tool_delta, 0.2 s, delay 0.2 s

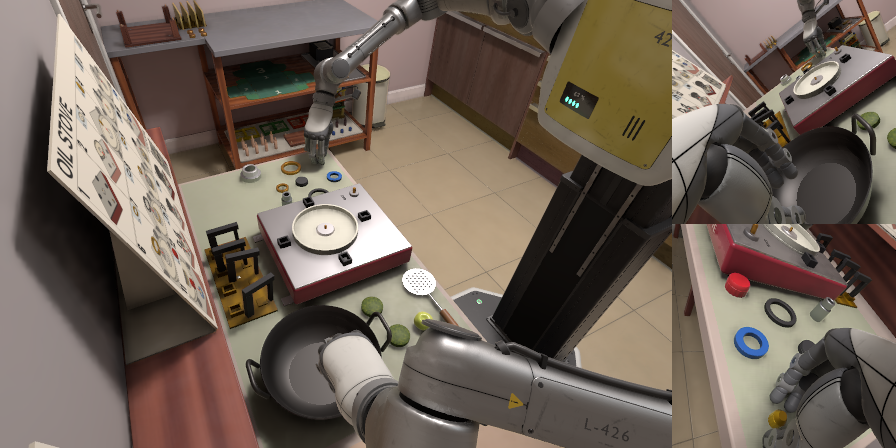R -34 683 1000, 0 100 1, -33 1 -94, 25, tips 15 30 135, 26 71 136, 7 72 135, -11 43 71. L 27 541 247, -9 98 18, 42 20 -88, 26, tips 15 -30 134, 25 -71 135, 7 -72 135, -11 -43 71. Base. Camera 699, 1 69 72, 100 -1 0

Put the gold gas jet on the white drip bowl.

R500500501500500500490t501506500i500496500m500495500r500500499 L500500500500500500501t500500500i500500500m500500500r500500500 B500500500
